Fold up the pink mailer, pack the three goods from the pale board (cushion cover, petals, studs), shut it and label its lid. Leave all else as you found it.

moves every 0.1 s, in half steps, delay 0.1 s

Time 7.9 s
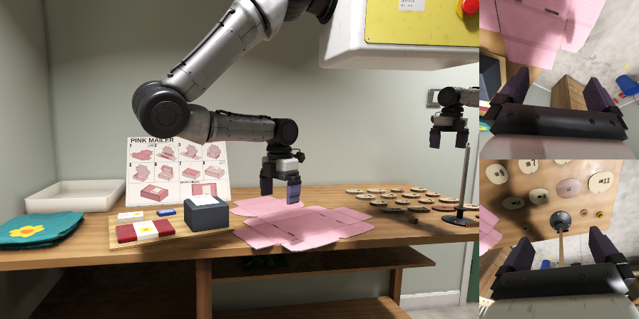C508 R689526522500600500599500510094e715484444 L523554448501600500555499417094e455494406

L490496490
L499498499500502500500
hold
hold
hold
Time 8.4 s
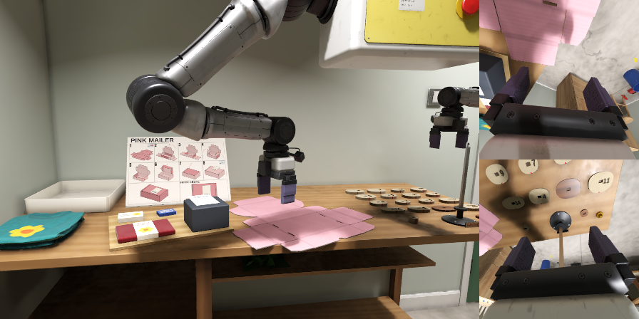C508 R689526522500600500599500510094e715484444 L521553446500600500550500413094e453491404

R497502500500498500500
R489510500499494501500
R472526503497484503500
R449542507496472507500e472534518
R427556510495458509500e458546526
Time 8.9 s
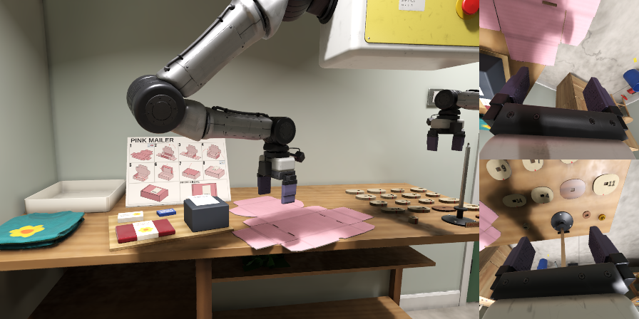C508 R686530522499600499598502518094e714485445 L521553446500600500550500414094e453491404

R403566512496446510500e444552535
R380570516496434510500e435554545
R356568517497426511500e425554556
R339560518500416511500e414550564
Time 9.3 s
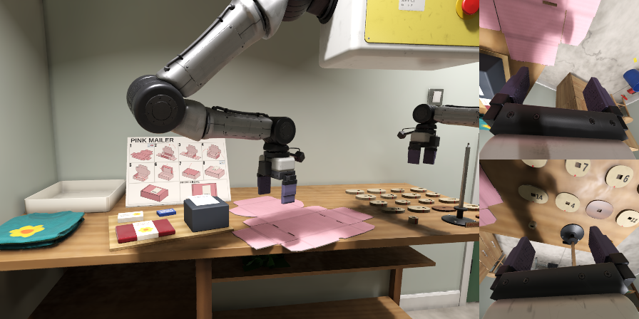C508 R664543525493600493583509556094e704495452 L521553446500600500550500414094e453491404

R328550518503410511500e407542569
R321538517506406508500e400534573
R324526514509404505500
R333514512511406503500
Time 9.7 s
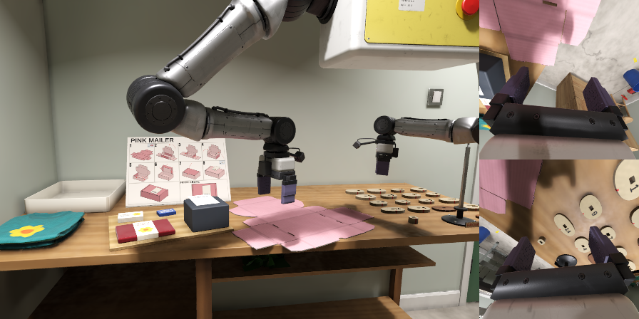C508 R629553529492599490531512594094e685504467 L521553446500600500550500414094e453491404

R352506508511412500500
R369498504513422498500
R391494501511432497500
R418492502511446497500
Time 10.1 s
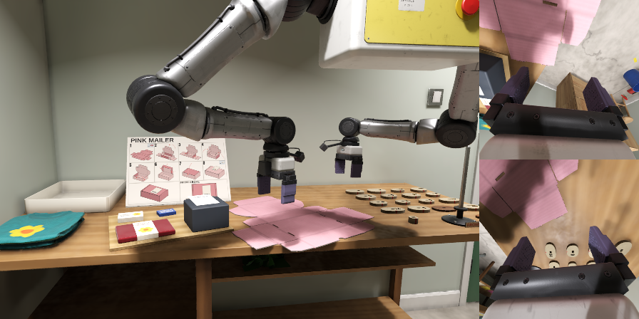C508 R602554531497600495478505597094e666506481 L521553446500600500550500414094e453491404

R445494500508462497500
R470496499504480498500
R489500500501492499500
R499500501
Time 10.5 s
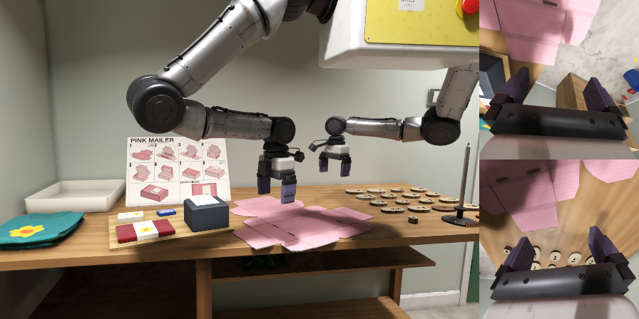C508 R588553531500600500450500586094e657504486 L521553446500600500550500414094e453491404

hold
hold
R501516501500500500460 L500516497500500500460
R503536503500500500460 L500534494500500500460
R502558504500500500460 L500556492500500500460
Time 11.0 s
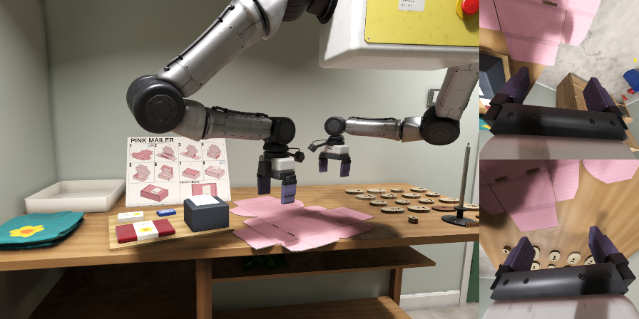C508 R588554531500600500449500586094e657504486 L521554446500600500550500414094e453492404

R500572506 L500570492
R502578507500500500460 L500578492
R502578507500500500460 L501576490
R502568507501500501460 L501566490
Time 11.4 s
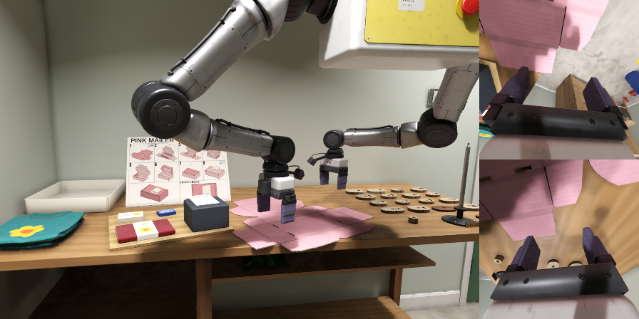C508 R589566532500600500449500586075e653506485 L521566445500600500550500414094e457495402

R500556506501500501460 L498556493500498500460
R500544503500500500460 L498544496500498500460
R499536501500500500460 L500534497500500500460
R500528500500500500466 L500526500500500500460
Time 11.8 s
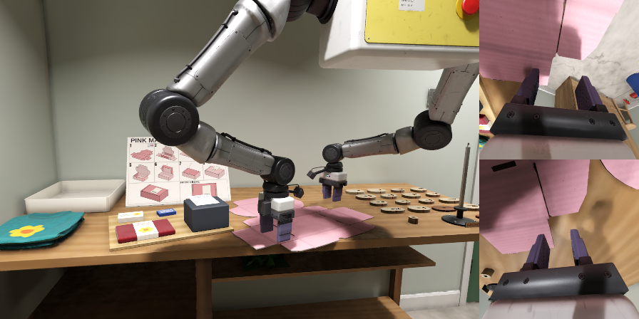C508 R589580534500600500449500586034e648508484 L521580443500600500551500414059e461498401

R500522500 L500522500500500500460
R500518500 L500518500500500500460
R500516500 L500516500
R500514500 L500514500
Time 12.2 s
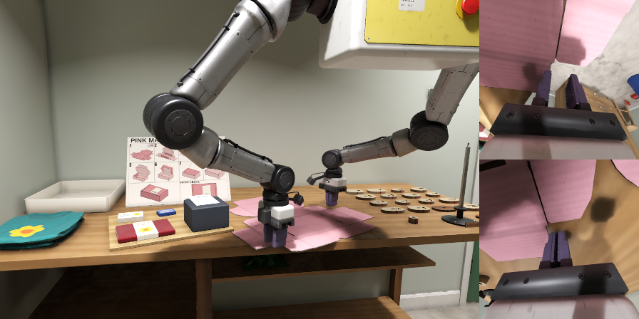C508 R589585534500600500449500586000e645508483 L521585443500600500551500414023e463500401

R500514500 L501514501
R500512500 L500512500
R500508500 L500508500
R500506500
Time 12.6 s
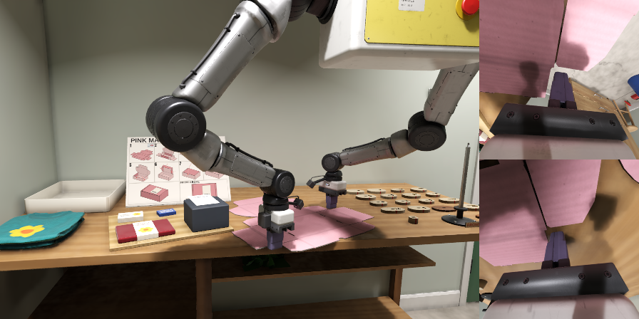C508 R589588534500600500449500586000e643508483 L521588443500600500551500414000e464501401

hold
hold
R497504492 L500498508
R497502483 L502498513
R508500469 L513498501
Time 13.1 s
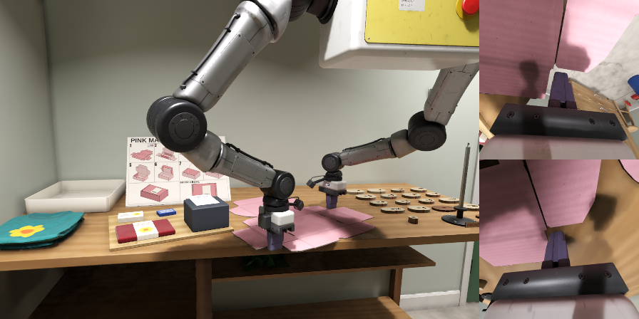C508 R589588534500600500449500586000e644508483 L522588443500600500551500414000e464501401

R524500457 L528500477
R545502444 L547502454
R559502435 L557506441
R563502428 L559506435500502500500
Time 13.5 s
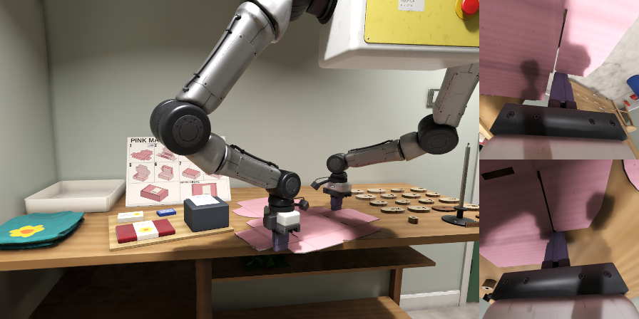C508 R593588526500600500449500586000e652511478 L526588440500600500551500414000e467503399

R563502425500502500500 L555504434500504500500
R561502428500508500500 L540502447500508500500
R556502429500514500500 L518502464500514500500
R546502431500526500500 L476500499500524500500
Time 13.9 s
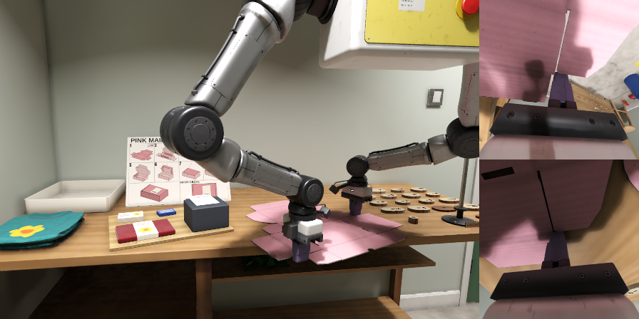C508 R606588511500600500451500587000e668512467 L537589427500600499548500412000e473505392

R537502430499536501500 L440500531501536499500
R528502430497542500500 L421496554501542499500
R525500436499540499500 L431494561500542500500
R530500465500528500500 L467494555500528500500
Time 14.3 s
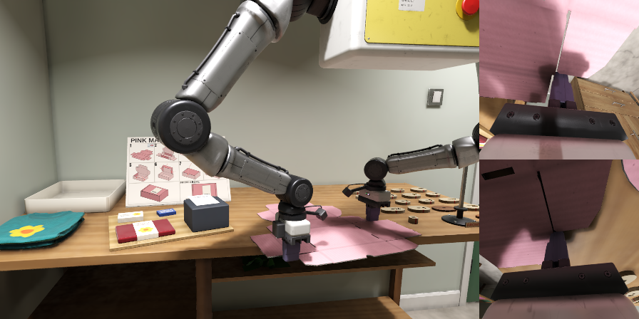C508 R614588496500600500473500596000e678512455 L528589431500600500527500404000e465501399

R532500498500516500500 L502496544500514500500
R524500512 L515498525
hold
L499500499
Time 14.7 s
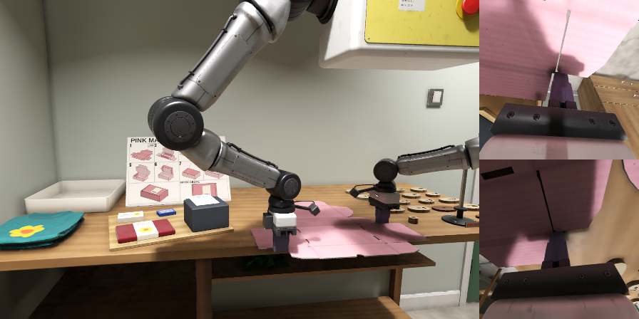C508 R619588492500600500487500599000e682511450 L525588440500600500514500401000e463501406

hold
hold
R499482504 L503480497500500500540
R499466507 L503462491500500500540
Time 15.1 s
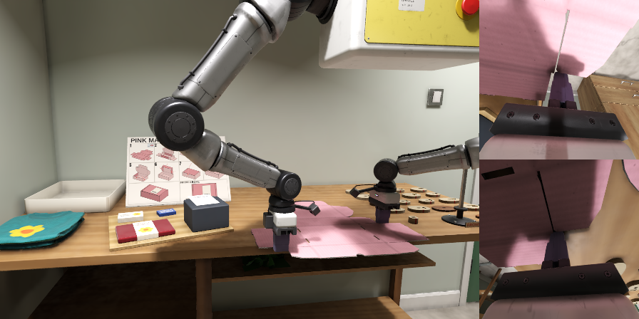C508 R620588493500600500486500599000e682511450 L525588440500600500514500401000e463501406

R500464511497506503500 L505462491500500500540
R503476511493516504500 L513476493500500500540
R503488508488532510500 L528488494500502500540
R500494503481548515500 L545496493500502500540
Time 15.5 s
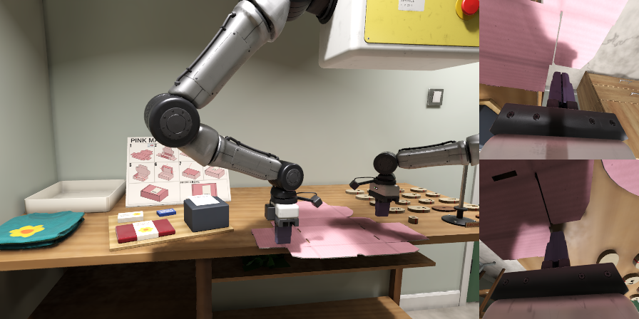C508 R620582495498600498491502600000e684510451 L526581439500600500514500401005e461500404

R500498500475556518500 L576502490500500500536
R500496503476558519500 L603504488500500500500
R502496504476558519500 L621506486
R500498506476558519500 L623506484500502500500
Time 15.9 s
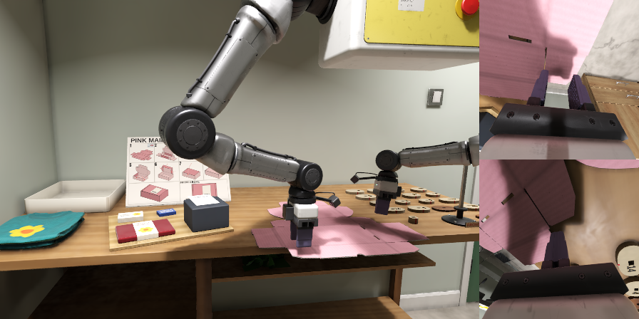C508 R619581495484598486527518595000e684511448 L541581436500600500513500401041e471507403

R499498507475556518500 L620506484
R499498507475558518500 L614504485500502500500
R500498508476558519500 L597504488
R499500507476558519500 L576506490
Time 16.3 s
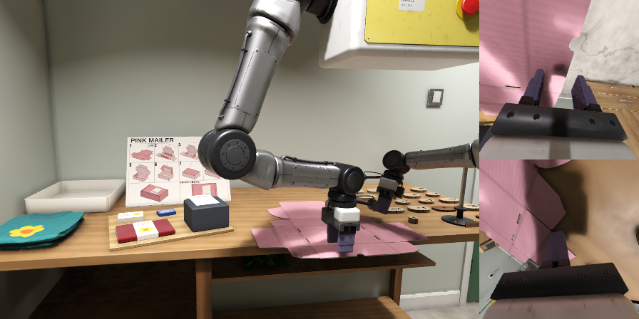C508 R619580496467592481555536576000e683513443 L562582433500600500512500401050e492517403

R497500509476556519500 L542508493
R495500509476556519500 L517508497
R496502510478558517500e479512461 L503516500
R496504507479554516500 L500524500
